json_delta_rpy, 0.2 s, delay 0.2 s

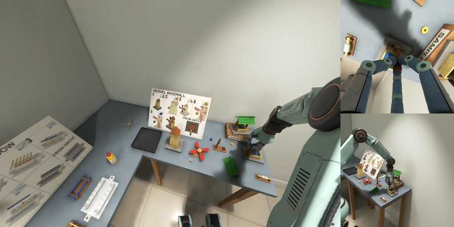R 385 -300 103, 2 -1 -100, 93 -37 3, 6, tips 0 -10 146, 10 5 148, -10 6 148. Base. Camera 57 206 702, 72 -3 -69, -5 -100 0

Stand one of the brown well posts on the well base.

{"arm": {"grip": 0.25, "thumb": {"thumb_x": 0.0, "thumb_y": -3.9, "thumb_z": 0.0}, "index": {"index_x": 3.3, "index_y": 1.7, "index_z": -0.6}, "middle": {"middle_x": -3.8, "middle_y": 1.7, "middle_z": -0.6}}}
